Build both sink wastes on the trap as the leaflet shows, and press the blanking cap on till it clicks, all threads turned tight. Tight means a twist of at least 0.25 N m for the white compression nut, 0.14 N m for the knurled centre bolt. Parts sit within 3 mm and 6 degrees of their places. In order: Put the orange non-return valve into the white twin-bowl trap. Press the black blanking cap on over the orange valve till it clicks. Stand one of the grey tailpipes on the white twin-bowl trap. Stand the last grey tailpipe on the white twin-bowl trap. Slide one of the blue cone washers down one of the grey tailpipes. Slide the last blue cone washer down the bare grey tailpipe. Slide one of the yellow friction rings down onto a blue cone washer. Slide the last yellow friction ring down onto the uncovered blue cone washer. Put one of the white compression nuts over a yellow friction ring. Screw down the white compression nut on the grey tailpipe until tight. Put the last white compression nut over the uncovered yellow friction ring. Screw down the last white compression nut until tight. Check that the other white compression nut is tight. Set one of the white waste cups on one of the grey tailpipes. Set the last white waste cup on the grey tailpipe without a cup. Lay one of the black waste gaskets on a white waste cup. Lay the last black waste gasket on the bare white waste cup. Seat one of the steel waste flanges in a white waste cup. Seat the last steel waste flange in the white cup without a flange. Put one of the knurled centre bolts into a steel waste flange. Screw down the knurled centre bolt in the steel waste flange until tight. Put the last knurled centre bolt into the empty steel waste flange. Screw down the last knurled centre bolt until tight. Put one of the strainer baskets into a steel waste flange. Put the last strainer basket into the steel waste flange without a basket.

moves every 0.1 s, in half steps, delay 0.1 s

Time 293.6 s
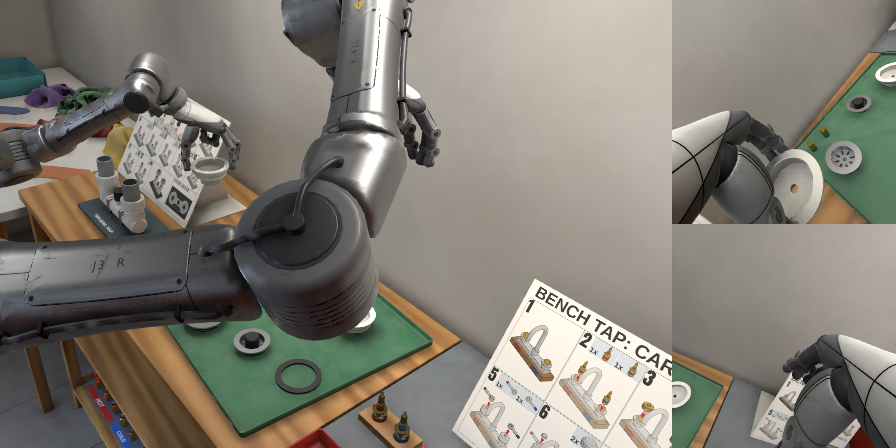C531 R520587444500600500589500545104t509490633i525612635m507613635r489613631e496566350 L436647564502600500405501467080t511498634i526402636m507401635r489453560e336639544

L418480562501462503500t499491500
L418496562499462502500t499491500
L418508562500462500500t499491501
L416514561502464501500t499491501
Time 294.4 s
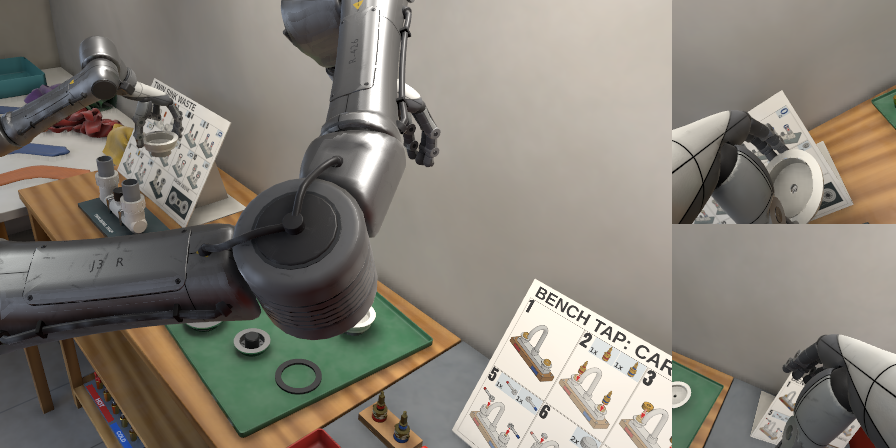C531 R520587444500600500589500545104t509490633i525612635m507613635r489613631e496566350 L402645591502600501436501423080t511498634i526402636m507401635r489453560e314638539

L404518555501462503500t499491501
L401518551501464503500t499491501
L402518546502464501500t499491501
L404520543502466501500t499490500
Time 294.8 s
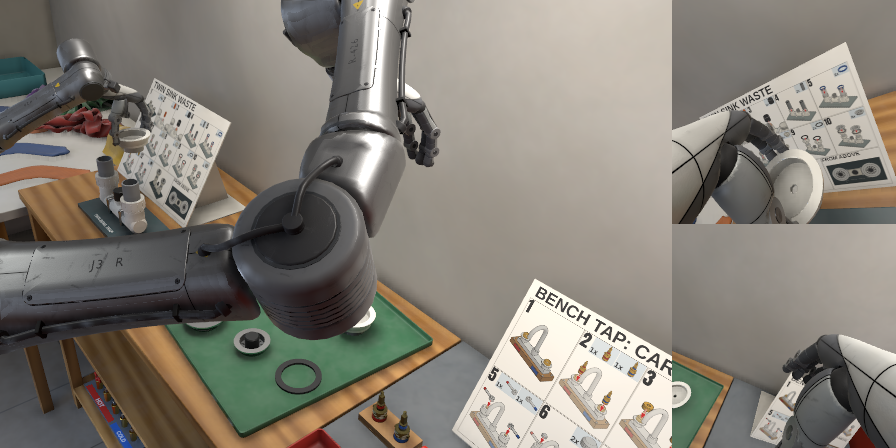C531 R520587444500600500589500545104t509490633i525612635m507613635r489613631e496566350 L382649603501600501459501409080t511498634i526402635m507401635r489453560e306640535

L415520535499470502500t499490500
L431518526499476502500t499491500
L455522516501484503500t498491500
L477524505502492501500t498491501
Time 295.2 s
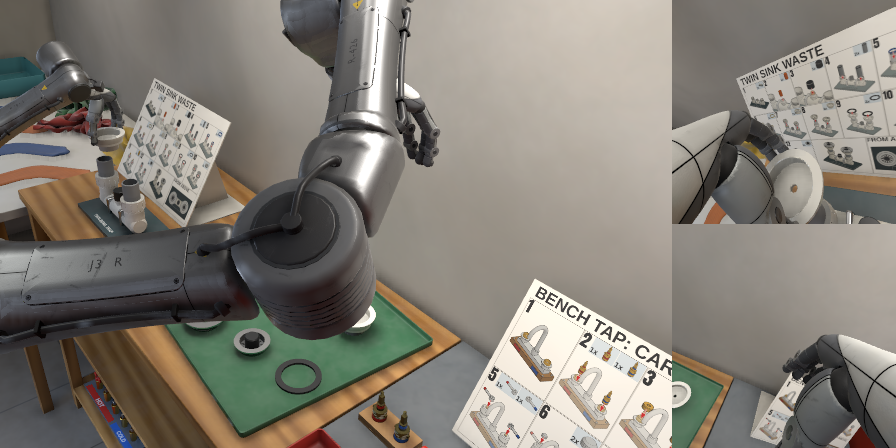C531 R520586444500600500589500545104t509490633i525612635m507613635r489613631e496566350 L364653611501600500479501402080t511498634i526402635m507401635r489453560e301641530

Lt498491501
L496504498t498491501
Lt498491500
Lt498491500
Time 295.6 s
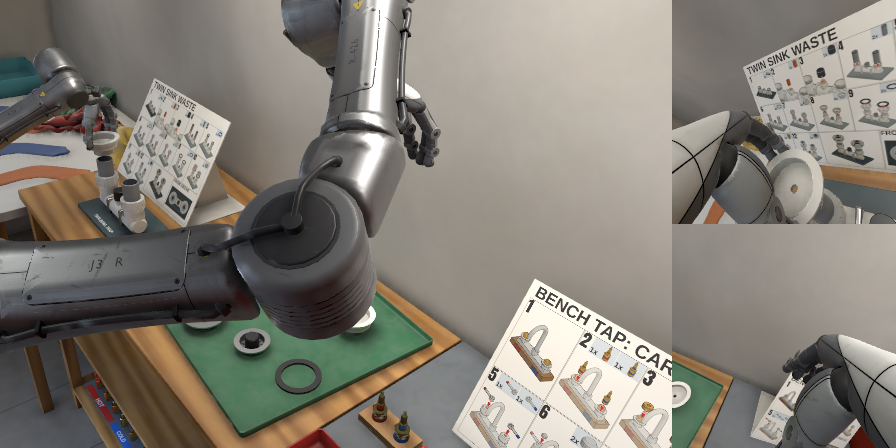C531 R520587444500600500589500545104t509490633i525612635m507613635r489613631e496566350 L361656613501600501483501402080t511498634i526402635m507401635r489453560e300643529

Lt498491500
Lt498491500
L500496496t498491500
Lt498491500
L500496496t498491500
Lt498491501
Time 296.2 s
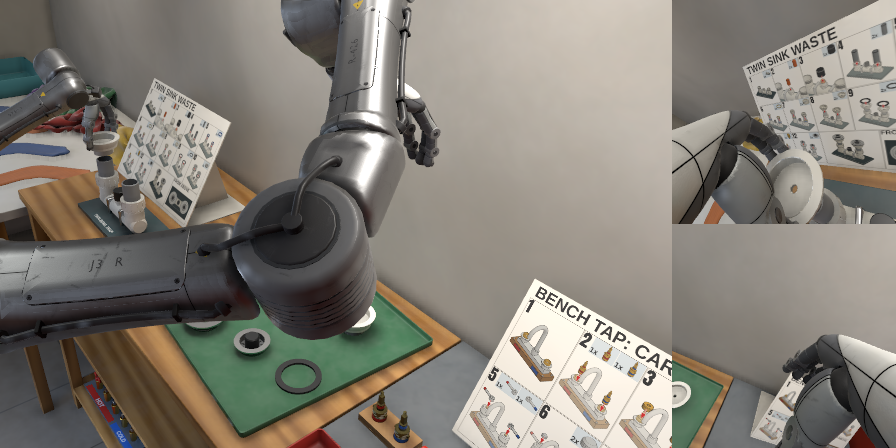C531 R520587444500600500589500545104t509490633i525612635m507613635r489613631e496566350 L361656612500600501483501402080t511498634i526402635m507401635r489453560e300643529

Lt498491501
Lt498491501
L497498496t498491500
L497500494t498491500
L497504494t498491500
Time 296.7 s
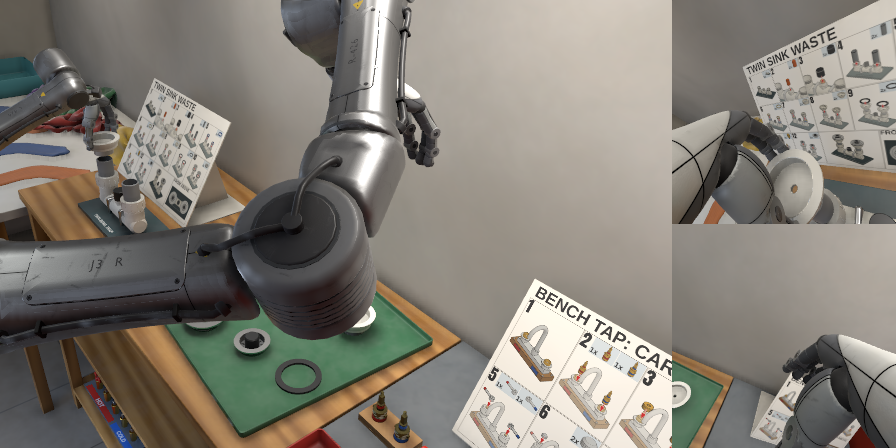C531 R520587444500600500589500545104t509490633i525612635m507613635r489613631e496566350 L361656612500600501483501402080t511498634i526402635m507401635r489453560e300643529

L497506496t498491500
L499508497t498491500
L499508497t498491500
L499508497t498491500
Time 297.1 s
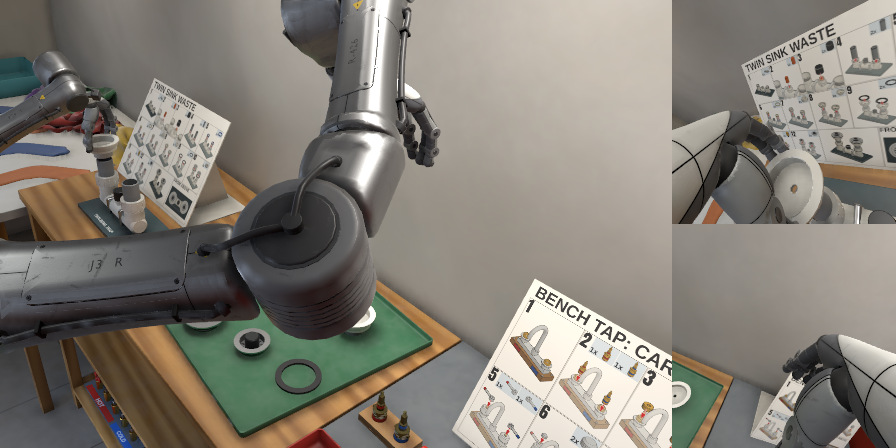C531 R520587444500600500589500545104t509490633i525612635m507613635r489613631e496566350 L361658612500600501483501402080t511498634i526402635m507401635r489453560e300644528

L499508497t498491501m501505500
L499508497t498491501
L499508497t498491501
L499508497t498490500
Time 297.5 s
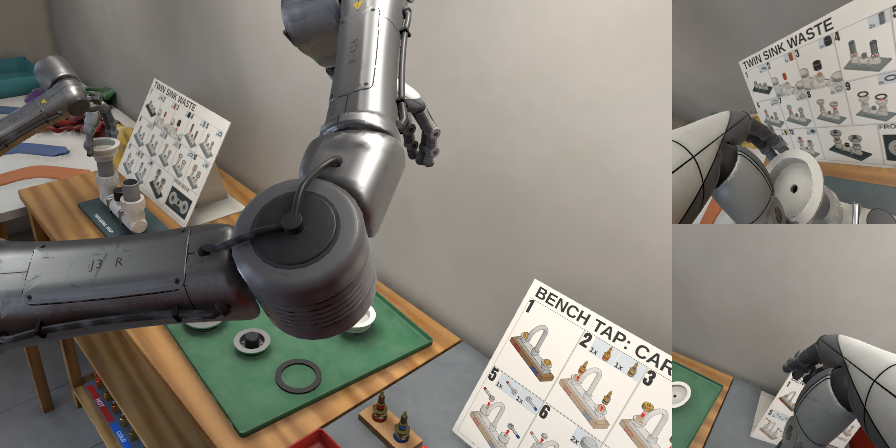C531 R520587444500600500589500545104t509490633i525612635m507613635r489613631e496566350 L361660612500600501483501402080t511498634i526402635m507401635r489453560e300645527

L497508496t498490500
L497508496t498491500
L499508497t498491500m500505500
L499508497t498491500
